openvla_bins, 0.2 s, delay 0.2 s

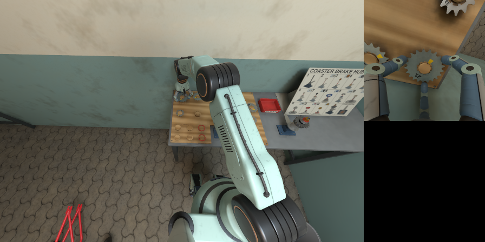R 2 -180 870, 0 46 89, -96 -24 13, 80, tips 0 -48 147, 41 24 147, -42 24 147. Base. Camera 1507, 0 -46 -89

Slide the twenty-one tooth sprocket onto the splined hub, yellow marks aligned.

128 128 128 128 128 128 133 128 131 128 127 128 128 131 126 128 128 128 128
